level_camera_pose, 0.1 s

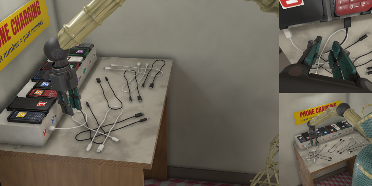R -281 726 1105, 8 100 -3, 59 -2 81, 30. Base. Camera 802, -2 52 85, 100 4 0
R430682526508600497559498581030 B500500500

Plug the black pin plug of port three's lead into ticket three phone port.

R435682538508600495580497559030
